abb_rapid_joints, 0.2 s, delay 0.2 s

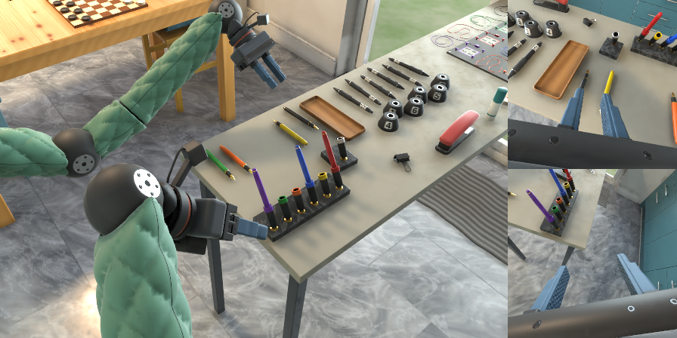R joints 68 70 -56 141 -128 92 30, 635 -320 222, 69 -10 -71, 36 -81 46, 70. L joints 56 -3 5 63 46 -98 114, 1049 80 110, 21 -77 -61, -97 -21 -7, 26. Torso joints 543. Camera 396 -661 762, 44 56 -70, 79 -61 0
T_ROB_R: MoveAbsJ [68.4,69.6,-56.2,141.2,-128.2,91.8,30.3], vmax, fine, tool0;
T_ROB_R: g_MoveTo 70.0;
T_ROB_L: MoveAbsJ [56.0,-2.7,4.6,62.6,45.7,-97.8,114.3], vmax, fine, tool0;
T_ROB_L: g_MoveTo 25.5;
Set_torso [542.6];

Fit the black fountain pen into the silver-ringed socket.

T_ROB_R: MoveAbsJ [68.4,69.6,-56.2,141.3,-128.1,91.9,30.4], vmax, fine, tool0;
T_ROB_L: MoveAbsJ [64.4,-2.8,1.6,42.0,45.3,-96.3,105.6], vmax, fine, tool0;
